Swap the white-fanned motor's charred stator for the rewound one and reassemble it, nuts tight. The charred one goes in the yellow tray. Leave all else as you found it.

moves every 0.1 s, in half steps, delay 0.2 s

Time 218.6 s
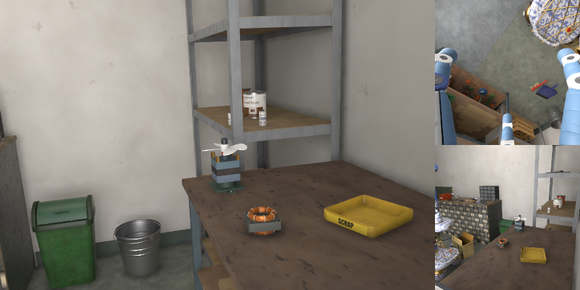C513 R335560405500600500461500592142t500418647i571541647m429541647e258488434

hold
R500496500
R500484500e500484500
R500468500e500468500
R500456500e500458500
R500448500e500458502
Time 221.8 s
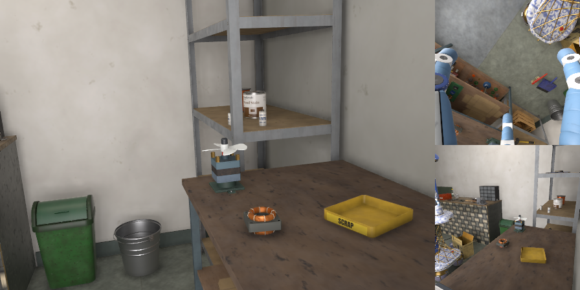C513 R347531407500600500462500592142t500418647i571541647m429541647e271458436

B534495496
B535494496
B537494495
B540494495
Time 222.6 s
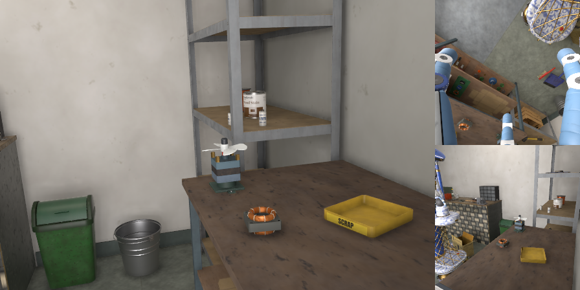C513 R377531411500600500464500593142t500418647i571541647m429541647e302458443

B549493494
B550493493
B552492493
B553491493
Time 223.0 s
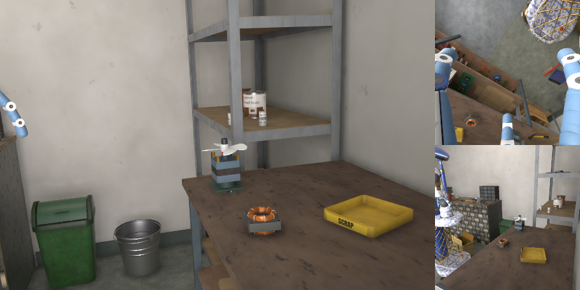C513 R396531414500600500466500594142t500418647i571541647m429541647e322458446

B553491494
B553492494
B553492493
B554492493
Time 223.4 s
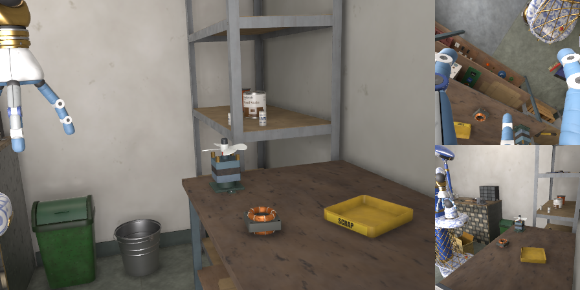C513 R418531416500600500468500595142t500418647i571541647m429541647e344458450

B554491493
B554491493
B552492493
B552492493
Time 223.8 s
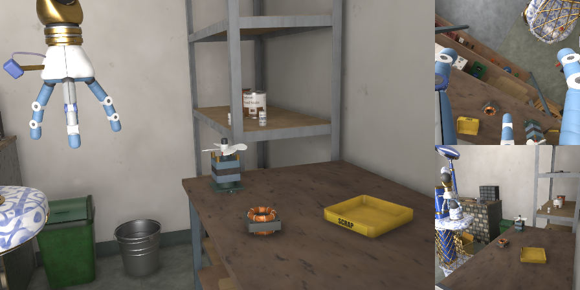C513 R440531417500600500470500595142t500418647i571541647m429541647e367458453

B551492494
B550492494
B549492494
B548493494
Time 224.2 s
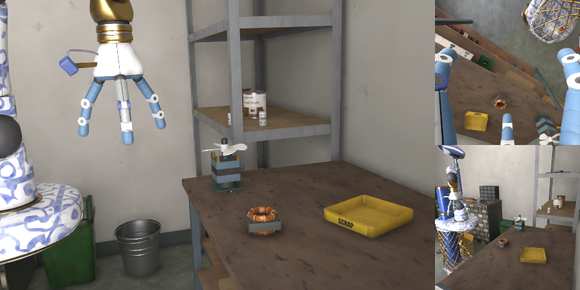C513 R461531418500600500471500596142t500418647i571541647m429541647e388458455

B546493494
B544493494
B542493495
B540494495
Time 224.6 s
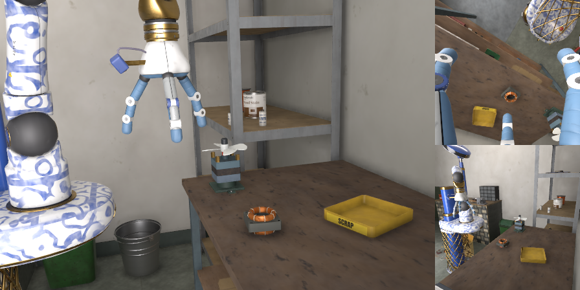C513 R479531419500600500473500596142t500418647i571541647m429541647e408458457

B538494495
B535495495
B532495496
B530495496
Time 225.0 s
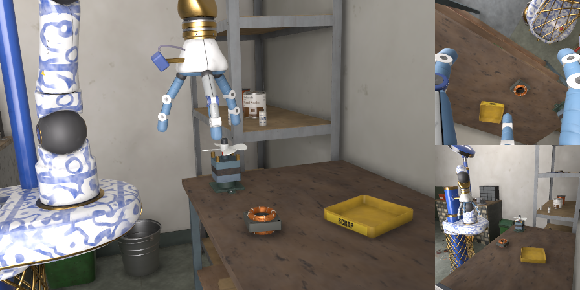C513 R495531419500600500475500597142t500418647i571541647m429541647e424458459

B528496497
B525496497
B521497497
B518497498
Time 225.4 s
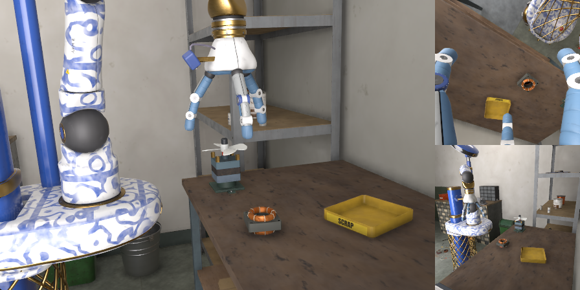C513 R507531420500600500476500597142t500418647i571541647m429541647e436458460

B515498498
B512498498
B509499499
B506499500
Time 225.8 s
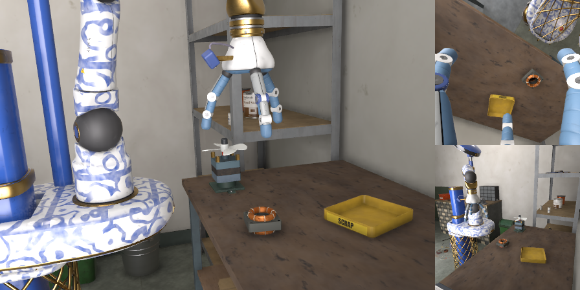C513 R513531420500600500476500597142t500418647i571541647m429541647e442458460

hold
hold
hold
hold
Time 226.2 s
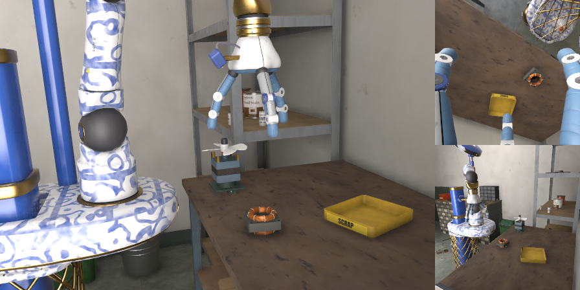C513 R514531420500600500476500597142t500418647i571541647m429541647e444458460

hold
R504500515500502500500t500505500i496498500m504498500
R509500534500506500500t500510500i491495500m509495500
R518500559500510500500t500512500i490494500m510494500
R523502580500512500500t500510500i491495500m509495500
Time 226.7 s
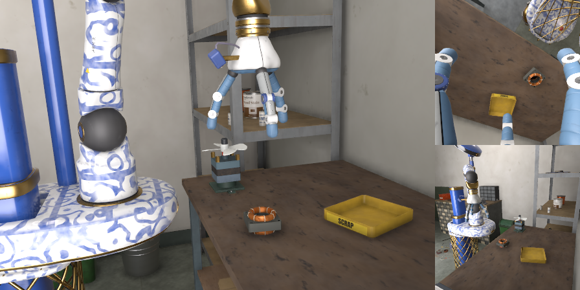C513 R515531422500600500477500597142t500421647i569540647m431540647e443458461

R525502594500516500500t500507500i491495500m509495500
R524502602500518500500t500506500i491495500m509495500
R521502606500518500500t500505500i491495500m509495500
R517504606502518500500t500506500i491495500m509495500
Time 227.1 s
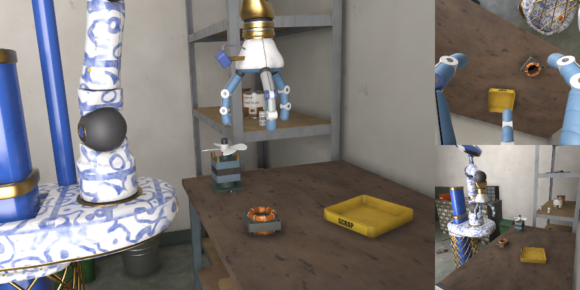C513 R520531439500600500488500599116t500433647i557533647m443533647e443457467

R513502607502518500500t500507500i491495500m509495500
R509502606502518500500t500508500i491494500m509494500
R507502608500518500500t500508500i490494500m510494500
R503502607500520500500t500508500i490494500m510494500
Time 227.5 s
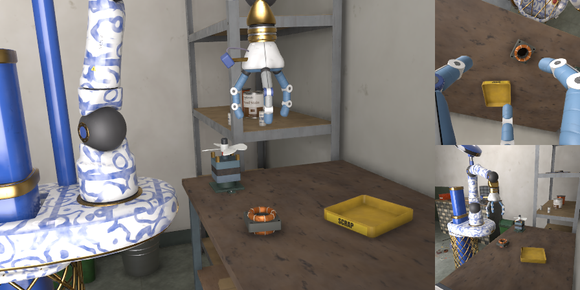C513 R523532462500600500501500600095t500441647i546527647m454527647e443456472

R499502607502520500500t500508500i490494500m510494500
R493502606502520498500t500508500i489494500m511494500
R489504605502518498500t500510500i489494500m511494500
R485502607500518500500t500512500i489494500m511494500
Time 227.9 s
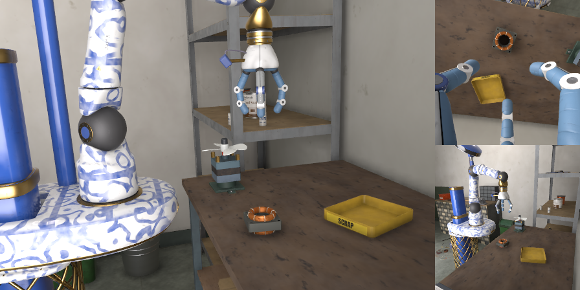C513 R523532485500600500515501599071t500451647i535520647m465520647e443456475

R481502606500520500500t500512500i495497500m505497500
R477502606502520500500t500513499i495497499m505497499
R473504603502520500500t500510499i498499499m502499499
R469504601502520500500t500511496i484491493m516491493
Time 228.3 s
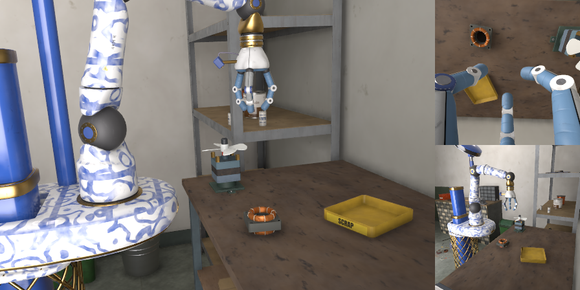C513 R519533507500600499529501596046t500464647i525514647m475514647e445457478

R465502602502520500500t500501500i498499500m502499500
R461502600502520500500t500502500i498499500m502499500
R455502599502520500500t500517494i483490491m517490491e522506515
R454502594502520498500t500500501i503502502m497502502e524508518
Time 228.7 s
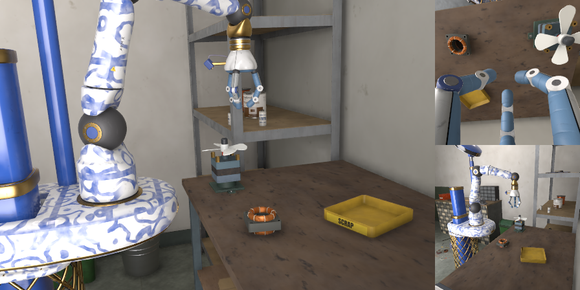C513 R512534529500600499543501590028t500473645i517510644m483510644e449458482

R453502586502518498500t500502500i498499500m502499500
R456502579500516500500t500492504i513507505m488507505
R465500560500512500500
R476502541502508500500i506503502
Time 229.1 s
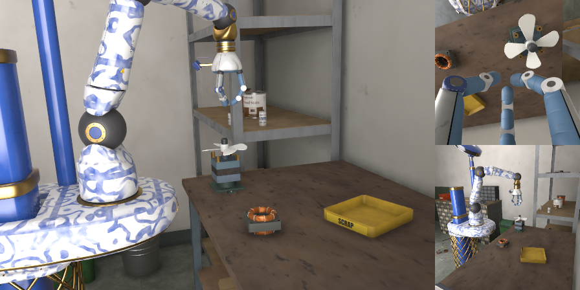C513 R503534549500600500555500584022t500478645i515509645m485509645e453459486

R487500520m497502501
hold
hold
hold
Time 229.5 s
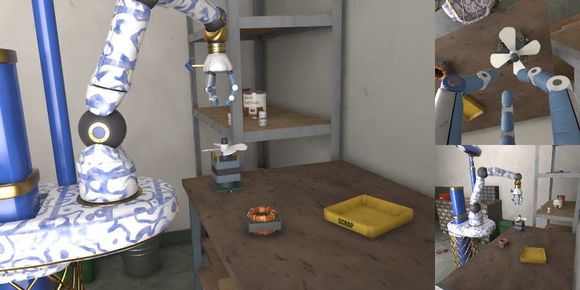C513 R498534557500600500559500581033t500475646i522512647m479512646e455460488

R502514502
R505532509
R508554513
R512570518
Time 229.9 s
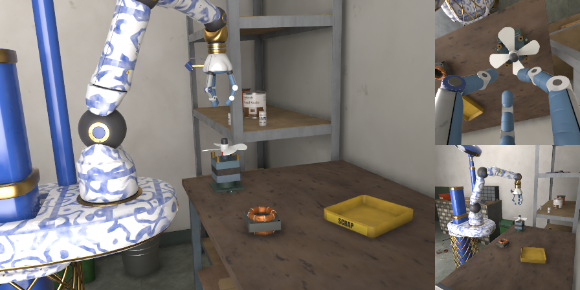C513 R498536557500600500559500581033t500475646i522512647m479512646e456461489

R510576518
R506574513
R503566507
R502556500
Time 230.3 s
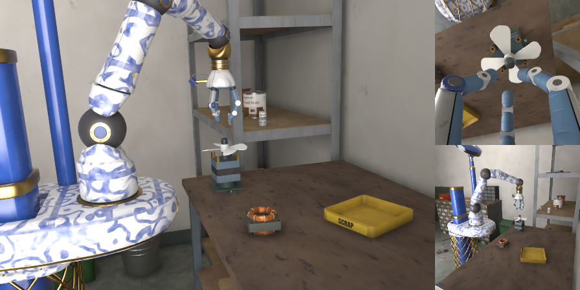C513 R500551560500600500559500581033t500475647i522512647m479512646e464465492

R500542498
R498530500
R500524500
R500522500
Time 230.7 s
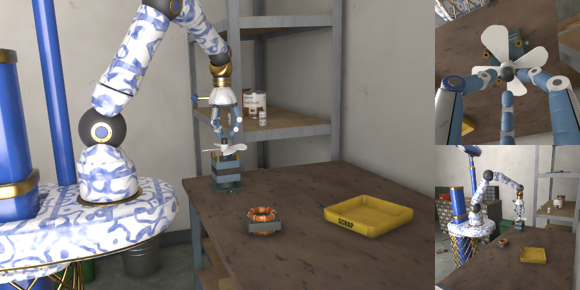C513 R501562561500600500559500581033t500475647i522512647m479512646e467467494

R500514500
hold
hold
hold
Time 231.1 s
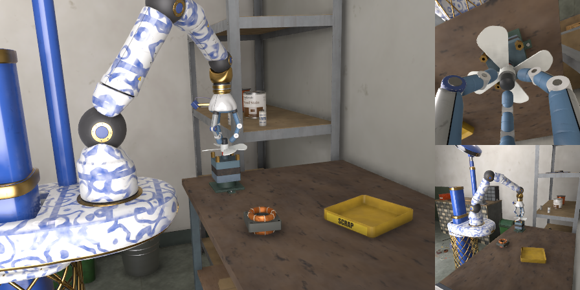C513 R501566561500600500559500581033t500475647i522512647m479512646e468467495

hold
Rt500503500i497499500m502499500
Rt500505500i495497500m504497500
hold
Rt500505500i495497500m504497500
Rt500505500i495497500m504498500
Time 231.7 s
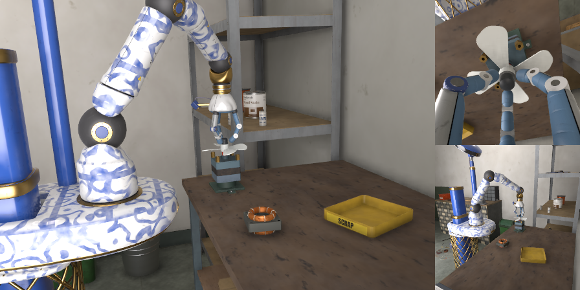C513 R501566561500600500559500581026t500479647i518510647m481511647e468467495

Rt500505500i495497500m504498500
Rt500499500i495497500m504498500
Rt500508496i489494494m510494495
Rt500524485i471483477m529483478
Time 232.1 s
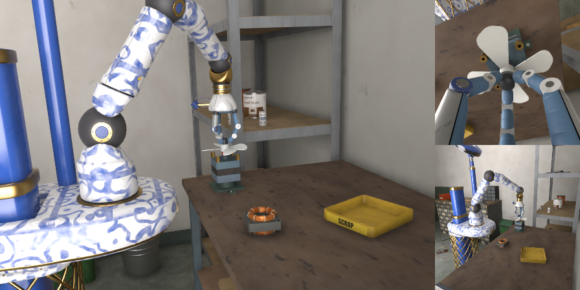C513 R501566561500600500559500581019t500482647i514508648m484509647e468467495

Rt500537473i459477456m542476458
Rt500540469i457475450m544475451
Ri458476452
R500496500t500538470
R500492500
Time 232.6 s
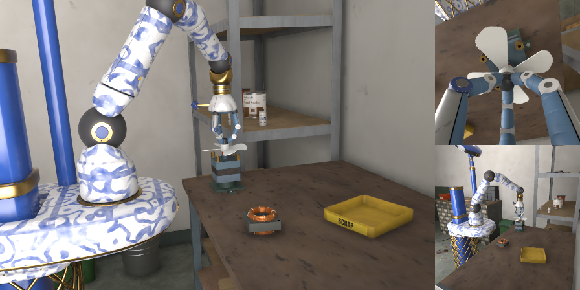C513 R501566561500600500559500581014t500485645i512507645m486509646e468467495

R500488500t500534475i461477460m539475459
R500486498t500529481i466480469m535477468
R500488498t500527483i467480471m534477470
R500490500t500528482
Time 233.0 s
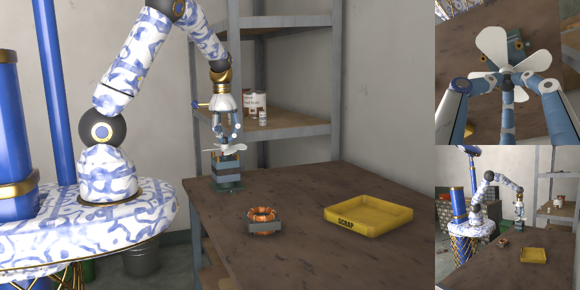C513 R501565561500600500559500581014t500485645i512507645m486509646e468467494

R500488500
R500482500
R500480500
R500486500
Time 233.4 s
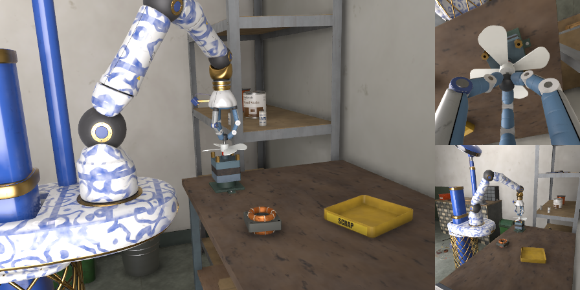C513 R501562561500600500559500581015t500485645i512507646m486509646e467466494

hold
hold
hold
R503484496t500523486i472484478m529480476
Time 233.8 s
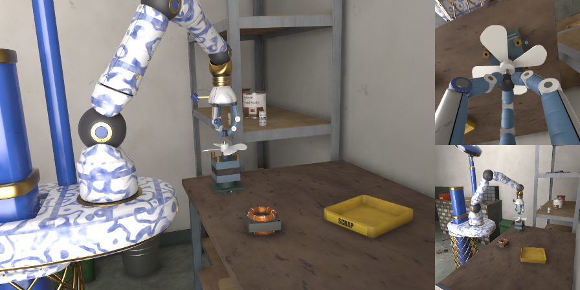C513 R501560561500600500559500581015t500485645i512507646m486509646e466466493

R508472489t500519490i477487484m523482482
R527482464500496500500t500516493i481489488m520484486
R549504440500490500500t500514494i484491490m517486488
R561522424500488500500t500513494i486492492m516488490e520504462
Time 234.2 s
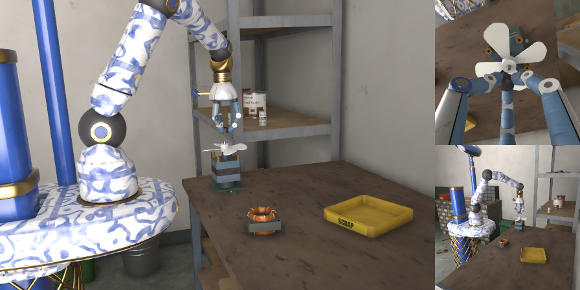C513 R503556558500600500558500581015t500483646i512507646m485508646e465465491

R564532418498488500500t500513494i488493493m515490491
R566538419498488500500i488492493
R564542420500488500500
R557552429500488500500t500514493m516490490
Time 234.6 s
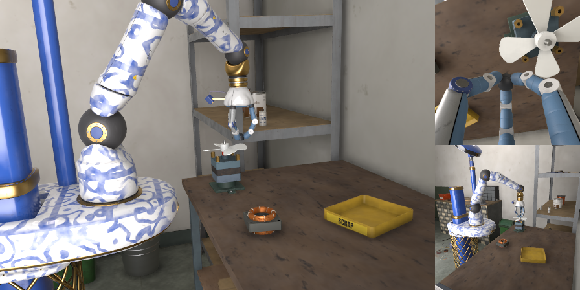C513 R517562541500600500550500586016t500483647i512507646m484507646e469466484

R544564444500490500500
R527574468i487491492m517490490
R512578486
R503576496
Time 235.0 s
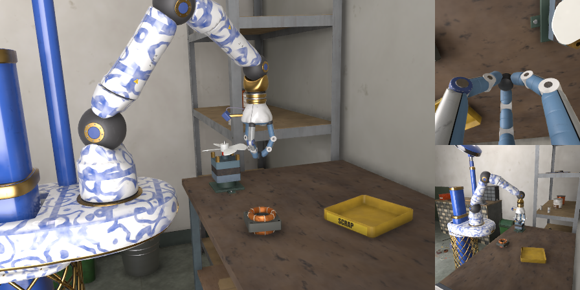C513 R526576529499600500544500590016t500483646i512507646m484507646e477471479

R500574500
R500572500i488491493
R500570500
R500560500
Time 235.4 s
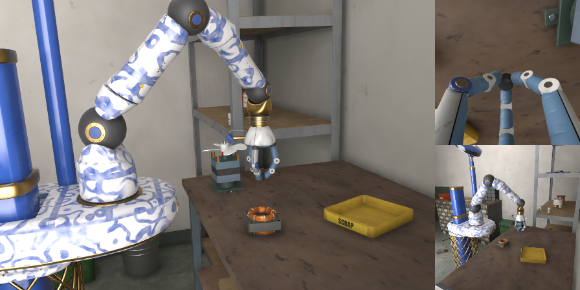C513 R527592529499600500544500590016t500483646i512507646m485507646e485477482

R498548500
R498532500t499513494m515490491
R500520500
R500510500
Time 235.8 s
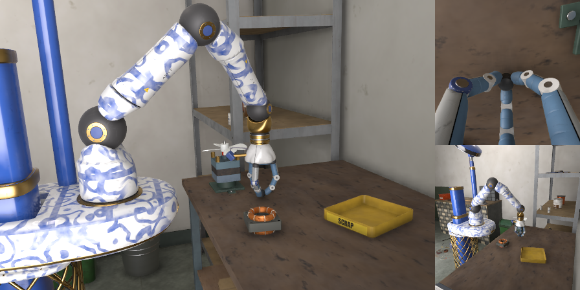C513 R526603529500600500545500589016t500483646i513507646m485507646e489482484

hold
hold
Rt500507497i494495497m508495496
R500500498500502500500t500501500i499500500m501500500
Rt500499500i501500500m499500500
